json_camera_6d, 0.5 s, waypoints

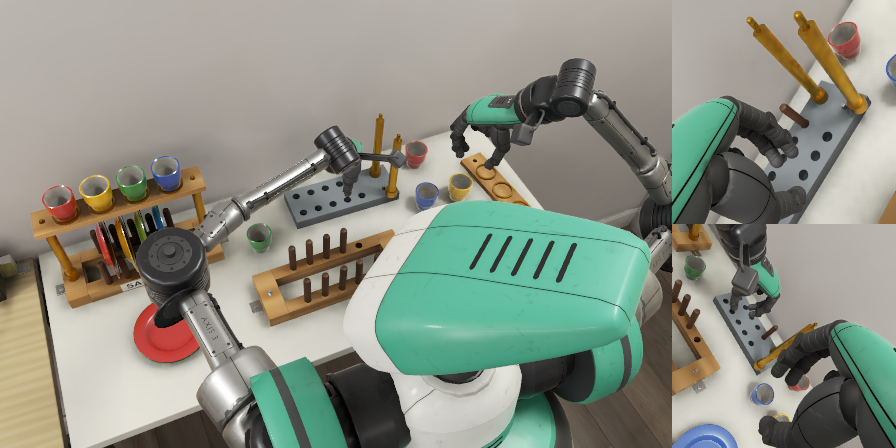R 236 -115 1074, -2 60 80, -78 -51 36, 36, tips 15 22 124, 24 72 125, 7 72 125, -10 40 66, -22 39 59. L 26 -81 1268, -2 62 79, -12 78 -61, 25, tips 15 -27 124, 24 -67 125, 6 -67 125, -10 -41 62, -22 -40 56. Base. Camera 1946, 2 -60 -80
{"right": {"position": [0.236, -0.115, 1.074], "rotation": [-0.623, 0.618, -0.479, -0.782, -0.506, 0.363], "gripper": 0.036, "thumb": [0.015, 0.022, 0.124], "index": [0.024, 0.072, 0.125], "middle": [0.007, 0.072, 0.125], "ring": [-0.010, 0.040, 0.066], "little": [-0.022, 0.039, 0.059]}, "left": {"position": [0.026, -0.081, 1.268], "rotation": [0.992, 0.106, -0.064, -0.123, 0.780, -0.614], "gripper": 0.025, "thumb": [0.015, -0.027, 0.124], "index": [0.024, -0.067, 0.125], "middle": [0.006, -0.067, 0.125], "ring": [-0.010, -0.041, 0.062], "little": [-0.022, -0.040, 0.056]}, "base": [0.000, 0.000, 0.000]}

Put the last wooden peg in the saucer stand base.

{"right": {"position": [0.236, -0.115, 1.074], "rotation": [-0.623, 0.618, -0.480, -0.782, -0.507, 0.363], "gripper": 0.036, "thumb": [0.015, 0.022, 0.124], "index": [0.024, 0.072, 0.125], "middle": [0.007, 0.073, 0.125], "ring": [-0.010, 0.040, 0.066], "little": [-0.022, 0.039, 0.059]}, "left": {"position": [0.040, -0.148, 1.354], "rotation": [0.992, 0.105, -0.063, -0.121, 0.785, -0.607], "gripper": 0.026, "thumb": [0.015, -0.027, 0.124], "index": [0.024, -0.067, 0.125], "middle": [0.007, -0.068, 0.125], "ring": [-0.010, -0.040, 0.065], "little": [-0.022, -0.040, 0.059]}, "base": [0.000, 0.000, 0.000]}
